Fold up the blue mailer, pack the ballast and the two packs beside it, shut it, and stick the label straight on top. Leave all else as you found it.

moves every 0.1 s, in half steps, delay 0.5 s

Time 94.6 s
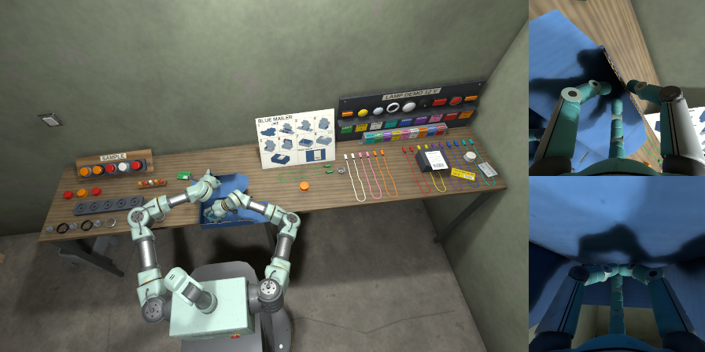C557 R388845414425566498474468409002t500495643i505507644m489506647e494822385 L396812451495573569494431572032t500529646i519489646m481489645e338767375

hold
hold
hold
hold
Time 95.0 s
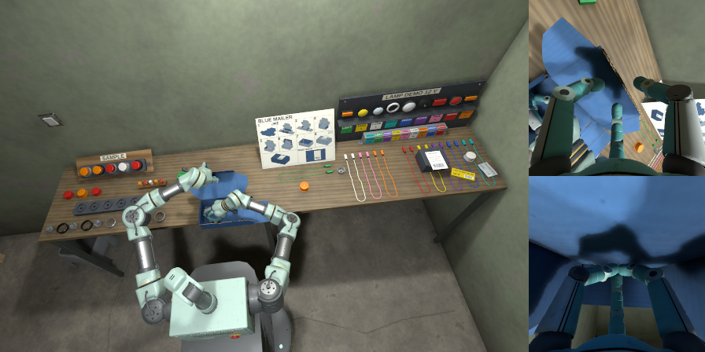C557 R388845414425566498474468409002t500495643i505507644m489506647e494822385 L396797446497582558493442581046t500533647i526485647m474485646e341756371

hold
L497498497
L496498498
L496498498
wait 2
L454502465502518496500t500502500i502498500m498498501
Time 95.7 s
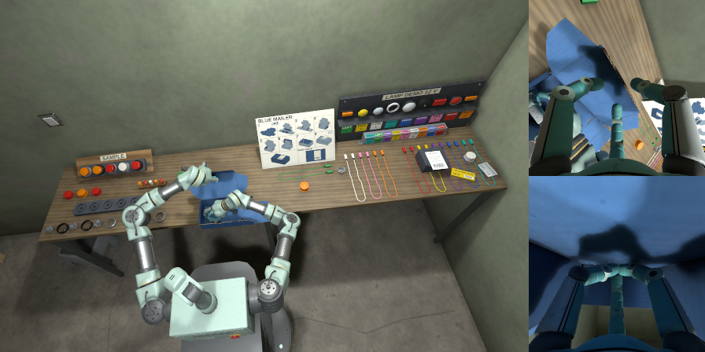C557 R388845414425566498474468409002t500495643i505507644m489506647e494822385 L396797445497582557493443582045t500531647i526485647m474485646e341756371

L412506435505534491500t500503500i504498500m496498501
L378512418507548484500t500507500i507496500m494496500
L379516426508554481500t500503500i503498500m497498500
L392518445506556482500t500506500i506497500m494496500
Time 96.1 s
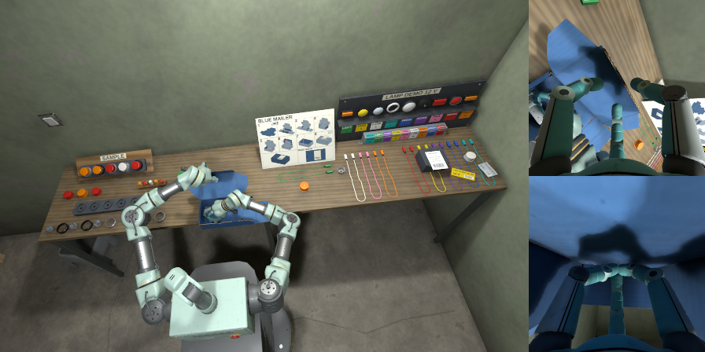C557 R388845414425566498474468409002t500495643i505507644m489506647e494822385 L396797445497582557493443582045t500531647i526485647m474485646e341756371

L410522465507556484500
L430524479507554484500
L446528490507554484500
L462530500507552484500
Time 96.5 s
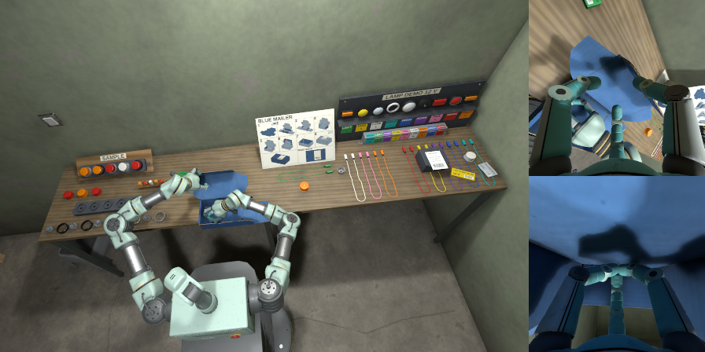C557 R388845414425566498474468409002t500495643i505507644m489506647e494822385 L381798435516580559507440580057t500537647i532482647m469482647e314763361

L478534510507548484500
L494548531504532489500
L507562551502518493500
L524564558502506499500
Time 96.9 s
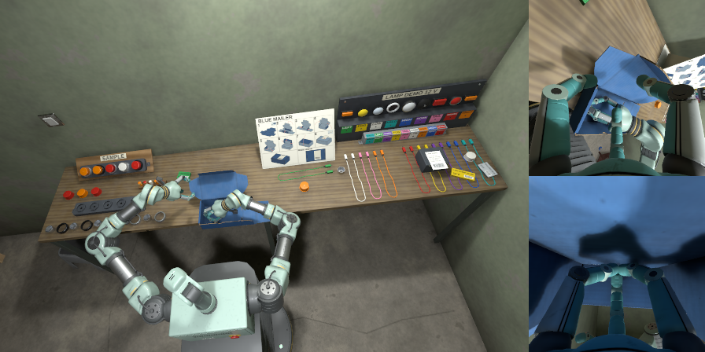C557 R388845414425566498474468409002t500495643i505507644m489506647e494822385 L368803430541575553526435572065t500540647i535480647m465479647e297776350

L538554551500500503500
L556534535500492516500
L567514520498484527500
L557498508499480537500
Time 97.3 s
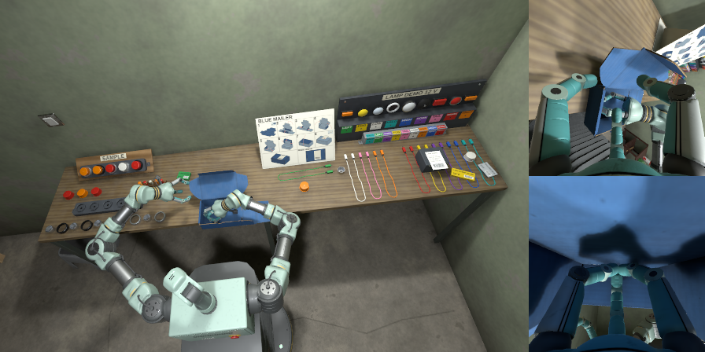C557 R388845414425566498474468409002t500495643i505507644m489506647e494822385 L366810433557570544535431563066t500541647i536480647m465479647e295785350

L537492501498476540500
L517490496498476540500
R501522492 L511490494498476540500
L511490494497478541500
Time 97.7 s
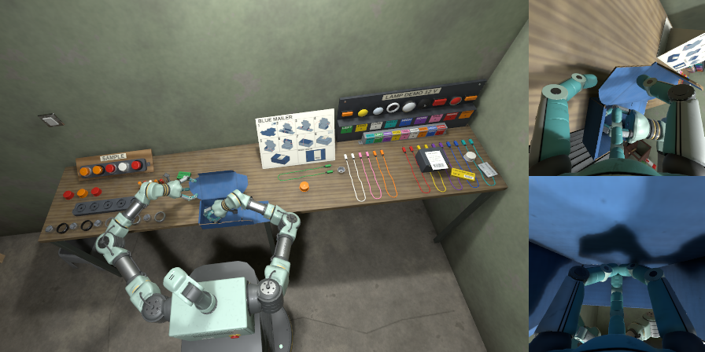C557 R388845414425566498474468409002t500495643i505508644m489506647e494822385 L373818441551573545538434565066t500541647i536480647m465479647e302786358

L512490496497476541500t500501499i498501499
L512488496498476542500
L512488496498476542500
L512488496498476542500i498501499
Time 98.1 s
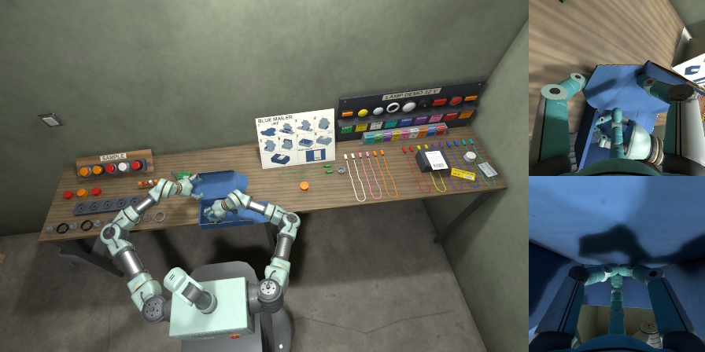C557 R388845414425566498474468409002t500495643i505508644m489506647e494822385 L377817441527583549542444571067t500541647i537479647m465479647e311775363

L512490496497476541500t500501501
L515490496497476541500i498502500
L516492497497478541500i498502500
L520492497497478541500
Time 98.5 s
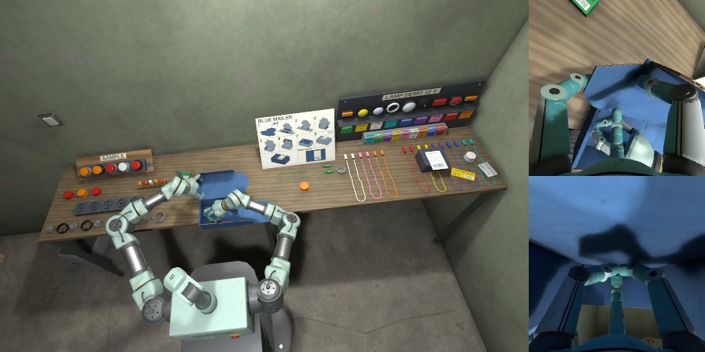C557 R388845414425566498474468409002t500495643i505508644m489506647e494822385 L378816440501587550544455577067t500541646i536479647m465479647e323764367

L526492497497478541500
L534492498496478539500i498502499
L543494499498480535500
L553494499499486524500
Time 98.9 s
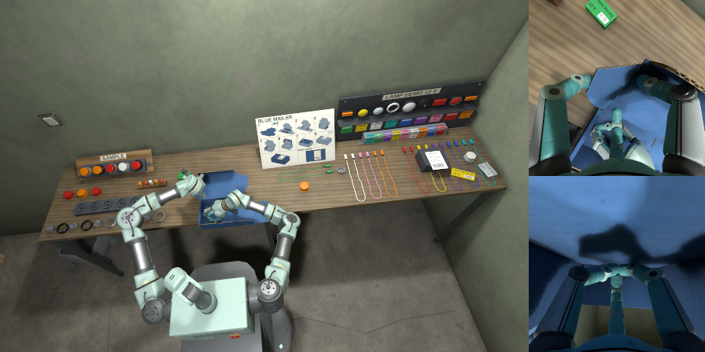C557 R388845414425566498474468409002t500495643i505508644m489506647e494822385 L379815440474584547542466584066t500541647i536479647m465479647e338756370

L560494498499494511500i499503500
L561496500500502497500
L556496499500508490500
L538498500501508489500
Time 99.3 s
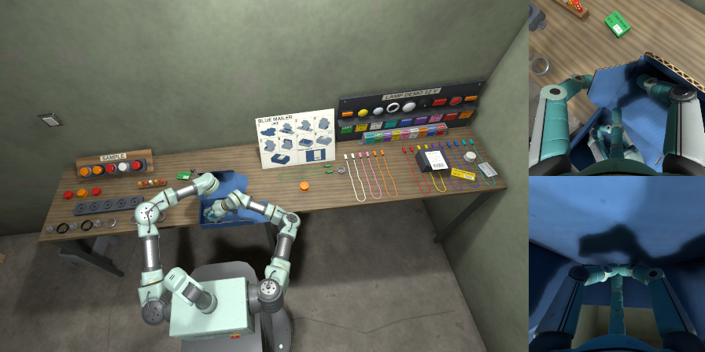C557 R388845414425566498474468409002t500495643i505508644m489506647e494822385 L383813440451577541538477590066t500541647i535479646m465479647e359752373

L513496497500506490500
L470488485501510482500
L432474473502516470500
L412458460503522459500
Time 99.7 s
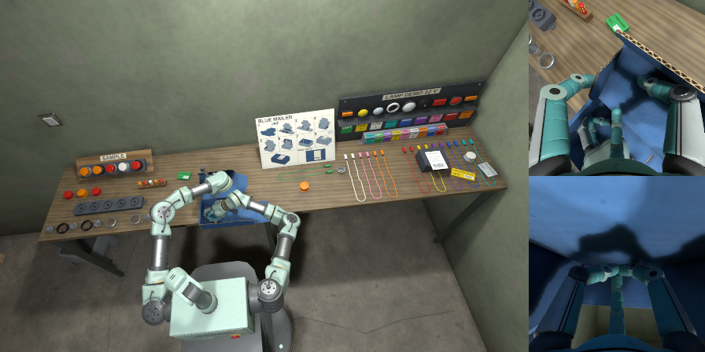C557 R388845414425566498474468409002t500495643i505508644m489506647e494822385 L393813440448576540537478590067t500541647i536479647m465479647e370753373

L414450454504526453500
L427450451502528452500i499500500
L437456450502528452500i500499500
L442474449497526451500i501498500
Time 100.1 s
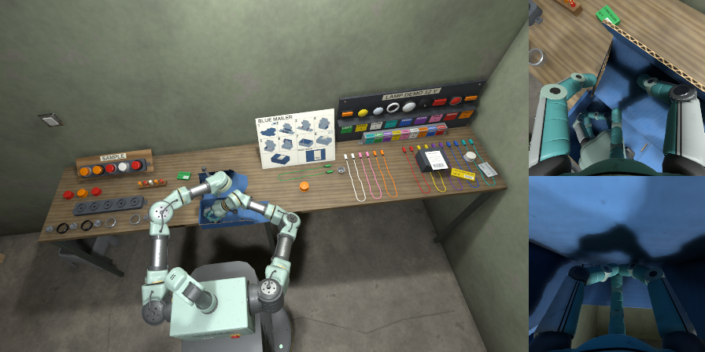C557 R388845414425566498474468409002t500495643i505508644m489506647e494822385 L392811438458580543540474588066t500542647i536481647m465479647e360752372

L443490445491524451500
L445502441486522450500
L447506434484522451500
L451508429482522453500
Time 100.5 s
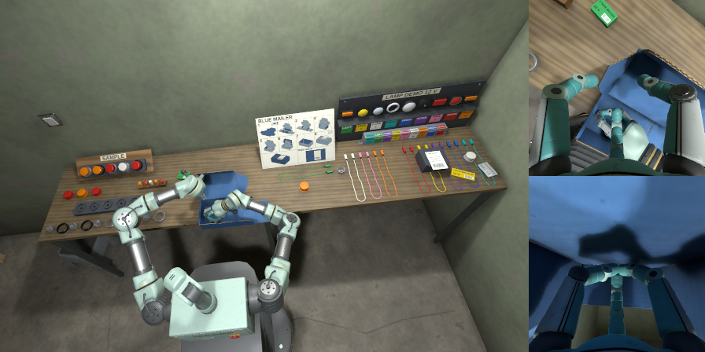C557 R388845413425566498474468409002t500495643i505508644m489506647e494822385 L380804431487586549544461581065t500542647i534481646m465479647e328751364

L455508428484520454500
L469506448488516466500
hold
hold
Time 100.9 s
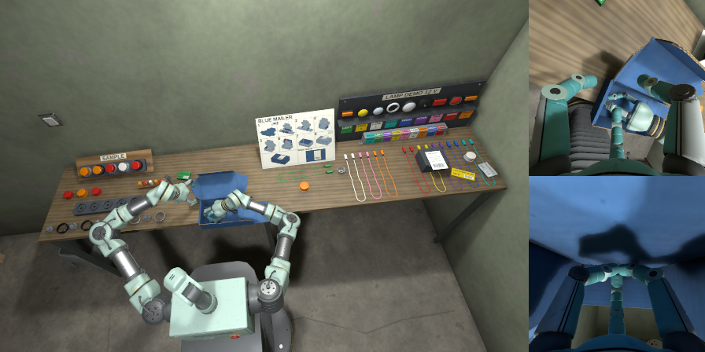C557 R388845414425566498474468409002t500495643i505508644m489506647e494822385 L372803421519588543543453577066t500542647i535480646m465479647e306762354

hold
hold
hold
hold
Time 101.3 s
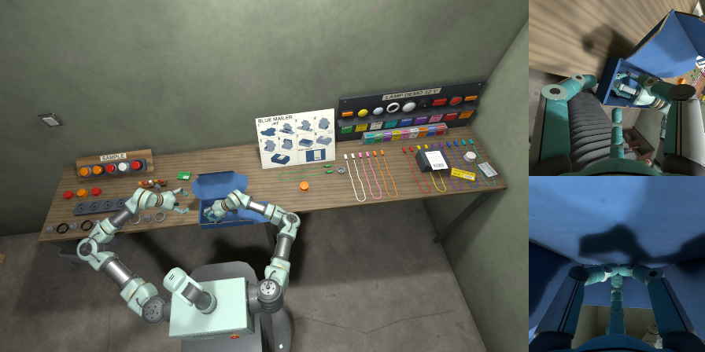C557 R388845413425566498474468409002t500495643i505507644m489506647e494822385 L366805412541584535540449577066t500542647i535480646m465479647e293772344

L502498499
hold
L503498497
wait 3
R512502493i505499502 L530498499489484499500t500496500i497502500m503502500
R523482494t500492504i506500502m499501500 L558498499476466496500t500494499i494504499m507504498
R543470496495500497500t500488504i510502502m495503500 L580500500468454495500t500497500i498501500m503502500
R561462502t500491503i508501502m497502500 L585504501465448495500t500495500i496502500m504503500
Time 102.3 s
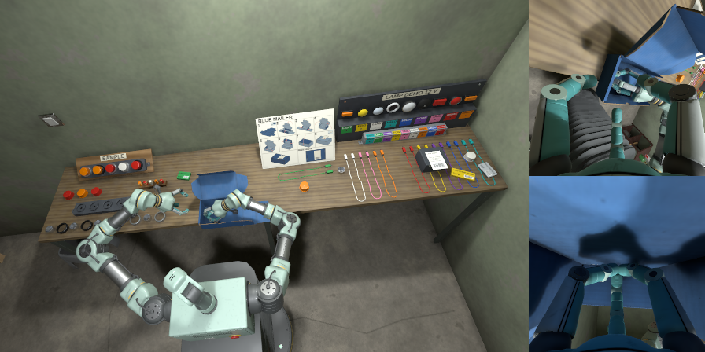C557 R388845414425566498474468409002t500495643i505508644m489506647e494822385 L366805411541585534540450577066t500542647i535480646m465479647e293772344

R577460503497500500500t500488501i511505501m491505500 L581510499465448495500t500496500i497502500m503502500
R585464504497502500500t500496500i504501500m497502500 L573514498467448493500t500492500i493504500m504503500
R593468505t500490500i509505500m491505500 L564520500465448492500t500495500i496502500m504502500
R599474505496502498500t500497500i503501500m497502500 L558526502465448492500t500492500i494503500m507504500
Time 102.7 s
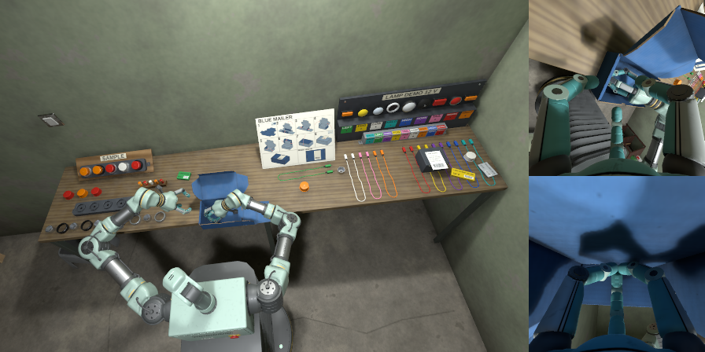C557 R390844413426567497474467409009t500488646i510507646m488507647e496820385 L373805412538587531527457586057t500537646i532482646m469482646e298770349

R602478505496500498500t500490500i509505500m491505500 L551532503464446493500t500495500m504502500
R602482505496500501500t500497500i503502500m497502500 L545534502465448495500t500492500i494504500m507504500
R599486505496500501500t500490500i509505500m491505500 L538538503465448495500t500495500i492505500m504502500
R595490503t500497500i503502500m497502500 L531542503467450493500t500495500m507504500
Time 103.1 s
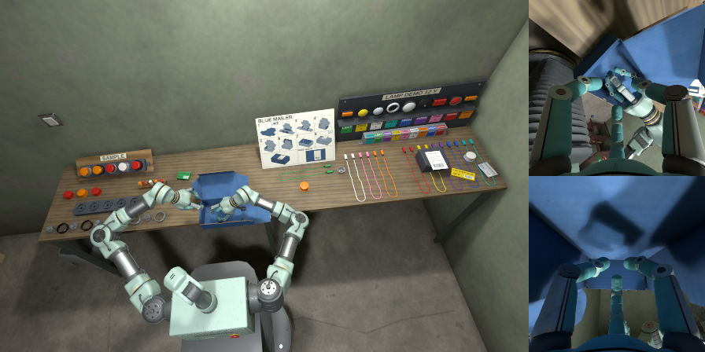C557 R404838414426567497473465410027t500478647i518511646m482511647e506817383 L385807412533591524499475597046t500530647i527485646m473484646e309767359

R591492501t500491500i509505500m491505500 L522548502471456495500t500495500i496502500m504502500
R587492502t500497500i503502500m497502500 L517556502476464496500t500491500i494504500m507504500
R587496502t500491500i508505500m492505500 L511576501485478497500t500495500i496502500m504503500
R588496504t500497500i503502500m497501500 L510596500t500495500i496502500m505503500
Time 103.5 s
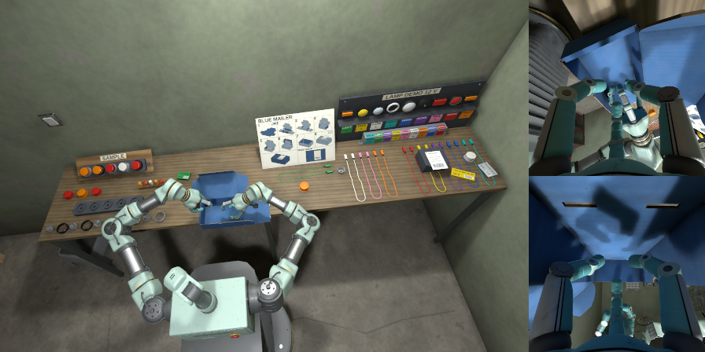C557 R420835415426567495472463411043t500470647i525515647m475515647e518814377 L393813412531594514469496595030t500522647i520488646m479488647e317769365

R588500504t500491500i508505500m492505500 L509606498499496498500t500496500i496502500m505503500e499562511
R582500503t500497500i503502500m497502500 L506602498i496502500m505502500
R558500502t500491500i508505500m491505500 L503582497t500497499i496502499m504502498
Rt500497500i503501500m497502500 L500562497t500491495i489507493m512507493
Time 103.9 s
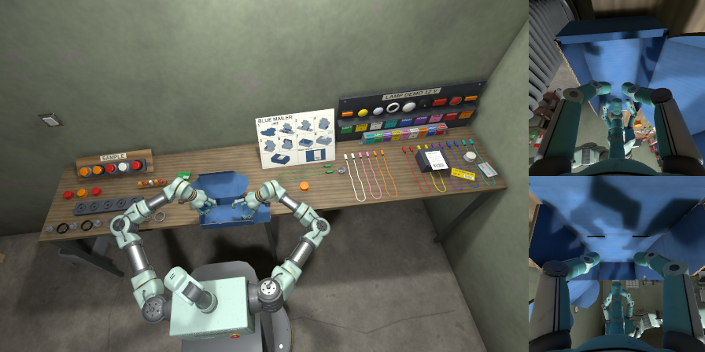C557 R435834416426567495472463411059t500463647i532519647m468519647e528812372 L397823413531595507448511585015t500514647i514492646m485492647e321775369

R509498498t500491500i509505500m491505500 L500544497t500500501i499501500m501501500
L499530496t500502502
Ri505503500m495503500 L499516498t500502501m498499502
Lt500504502
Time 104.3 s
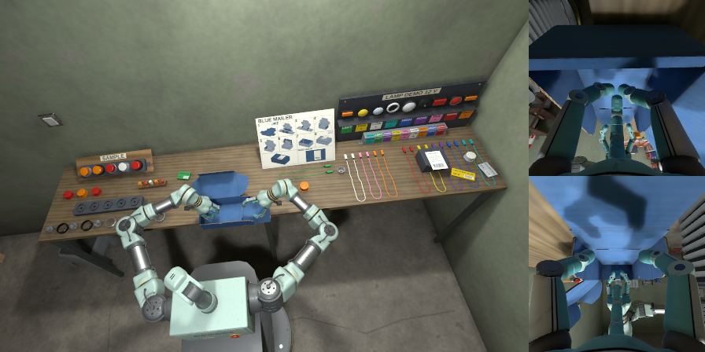C557 R449835417426567495472463412073t500455647i538522647m462522647e535811366 L398840413532595507447512584006t500510646i510494646m491494647e320784371

Li502499502
Lt500505503
Lt500506503i503500503
Li504500503
